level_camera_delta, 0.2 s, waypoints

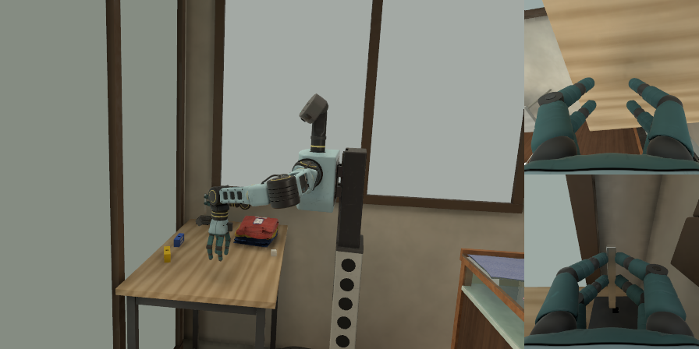R -290 517 2219, -99 0 11, 11 0 99, 5, tips 18 -11 130, 19 11 130, -19 11 130, -19 -10 130. L -139 533 1424, -1 100 0, 24 0 97, 45, tips 18 30 131, 19 -31 131, -19 -31 131, -19 31 131. Base. Camera 1450, 1 16 99, 100 -4 0

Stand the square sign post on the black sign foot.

R496517507500500500495t500520490i500464474m500466476r500535475 L500500500500500500499t500500500i500500500m500500500r500500500 B500500500
